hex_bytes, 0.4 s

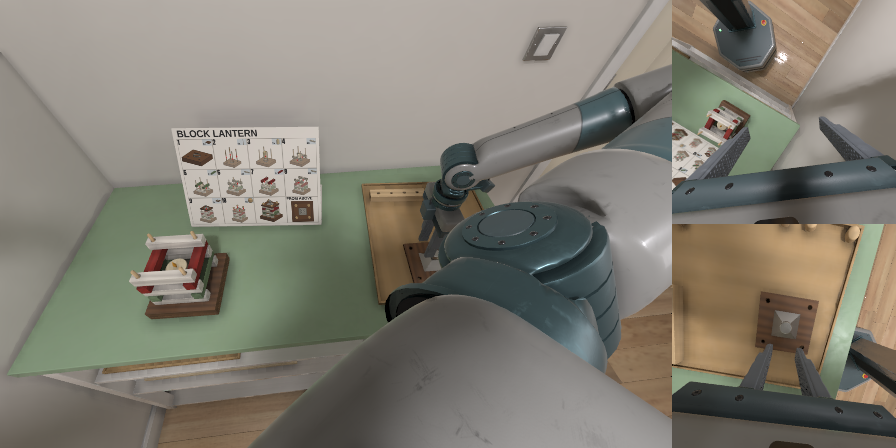R 240 601 424, 0 100 0, 9 0 -100, 42. L -567 244 68, 0 100 0, -70 0 -72, 128. Base. Head -46 50. Camera 1485, 0 77 64, 100 0 0

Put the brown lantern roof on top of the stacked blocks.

9147F582F7F1816800AC7800800800800800800000800800800800800
